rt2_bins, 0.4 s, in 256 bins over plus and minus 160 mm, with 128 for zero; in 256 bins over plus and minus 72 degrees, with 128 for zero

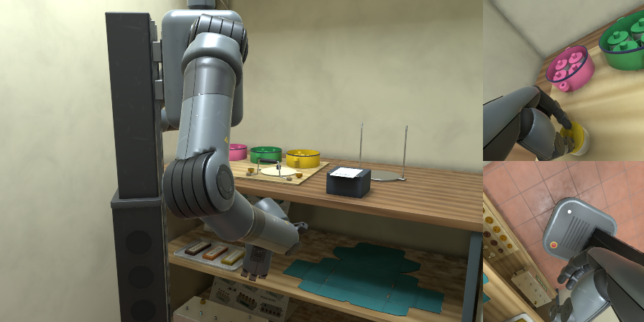R 190 -6 751, 14 92 -36, -29 -31 -91, 35, tips 17 21 124, 26 72 125, 6 73 124, -15 73 121. L 120 686 898, 0 -1 -100, -14 -99 1, 3, tips 17 -32 124, 25 -59 125, 6 -44 75, -13 -40 66. Base. Camera -7 -1023 1244, 14 97 -21, 99 -15 -1

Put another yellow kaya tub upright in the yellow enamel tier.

0 128 128 128 128 128 128 163 128 128 128 128 128 128 128 128 128 128 128 128 127 128 139 128 128 128 255 129 123 126 128 134 126 128 128 126 128 128 126 128 128 128
